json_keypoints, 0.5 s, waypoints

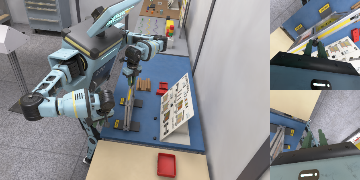R 318 -384 229, -30 0 -95, -47 -87 14, 24. L 326 -33 275, 0 0 -100, 40 91 0, 19. Base. Camera 775 -950 1043, -33 71 -63, 88 46 6
{"right": {"points": [354.1, -384.8, 343.9, 328.9, -365.1, 226.1, 308.1, -403.6, 232.5]}, "left": {"points": [326.0, -33.2, 395.3, 334.2, -15.4, 275.4, 318.5, -51.0, 275.3]}, "base": [0.0, 0.0, 0.000]}

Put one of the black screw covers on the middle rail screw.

{"right": {"points": [354.2, -384.7, 343.8, 328.9, -365.0, 226.1, 308.1, -403.5, 232.4]}, "left": {"points": [325.5, -33.2, 379.7, 330.0, -23.9, 259.7, 321.7, -42.6, 259.7]}, "base": [-0.1, 0.2, 0.000]}
